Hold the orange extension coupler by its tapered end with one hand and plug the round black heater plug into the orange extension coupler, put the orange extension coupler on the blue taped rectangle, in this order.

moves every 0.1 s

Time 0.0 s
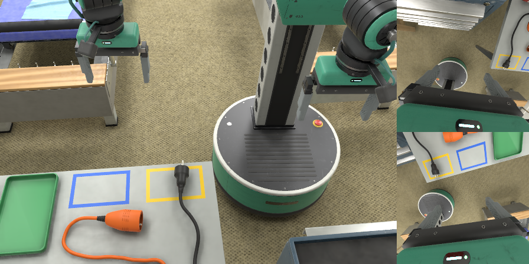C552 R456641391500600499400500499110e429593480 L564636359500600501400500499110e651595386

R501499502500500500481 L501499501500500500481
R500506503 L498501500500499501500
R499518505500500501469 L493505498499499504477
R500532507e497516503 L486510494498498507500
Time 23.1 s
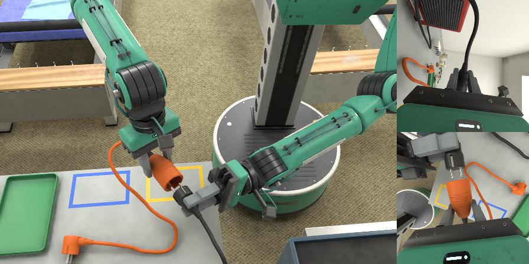C552 R477671353507598484421496439041e434612446 L494669326419483444514401510023e616668408

hold
hold
Le499494496
Le501490493
L501499502e501488491
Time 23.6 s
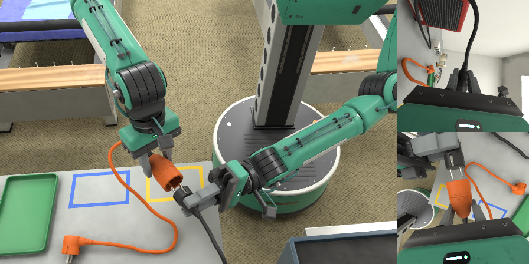C552 R477671353507598484421496439041e434612446 L494668326419483444514401510023e617666407

Le501487491
L501498503e500488492
L500497506499500501500e498492496
L497496508e496497501
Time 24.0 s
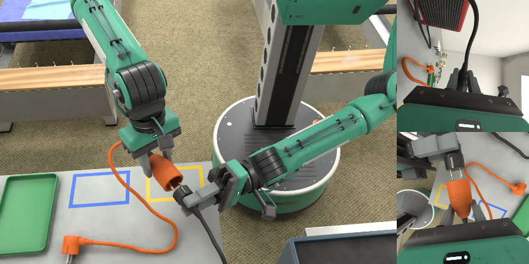C552 R477671353507598484421496439041e434612446 L494668327419482444515402510023e618663404

L495497510501500499500e495504504
L495498510502500497500e496507506
L496499509502500497500e496508507
L497498508501500498500e495505506
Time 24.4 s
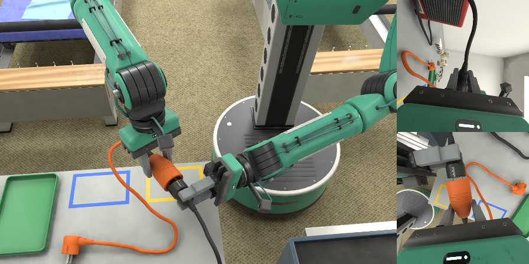C552 R477671353507598484421496439041e434612446 L491668330419486444512401508023e617666406

R502498500 L498498507e496502504
L499498505499499501500
R502498500499500500500 L500499504497500503500
R502498500 L500498505495501505500
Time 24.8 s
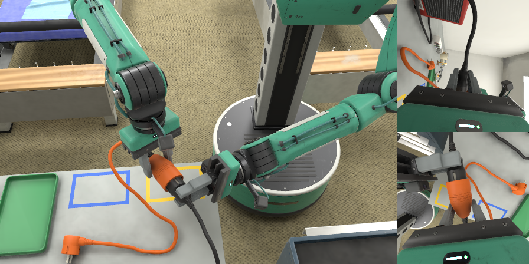C552 R477671353507598484421496439041e434612445 L490668332419483443514401509023e616666407

R502498499 L500498504495501504500
L499497505
R503497499500500498500 L498497508500501499500
R504497499 L497497510501501498500
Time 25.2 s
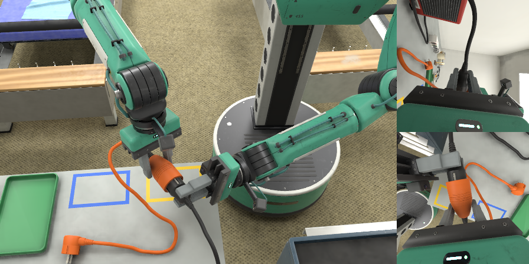C552 R477671353507598483421495439041e434612445 L490668332420480444516402512023e615665407

L496498511
R504497498 L496497510
L496497509
hold
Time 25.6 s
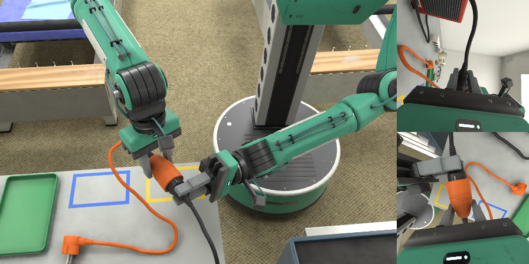C552 R477671353507598484420496439041e434612445 L489668333420481444515402511023e615666408

hold
hold
R505497497498500499500 L496497510500502499500
R506497495 L494497513500503499500
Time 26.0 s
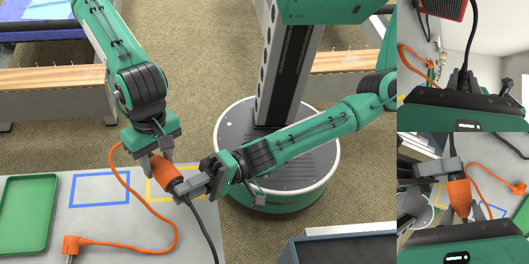C552 R477671353507598484420496440041e434612445 L489669333419483444514402510023e615666408

R507497494498500498500 L492497515499503500500
R508496492497500498500 L490497517e495492497
R508496492 L488496520499504500500
R510495491 L487496523
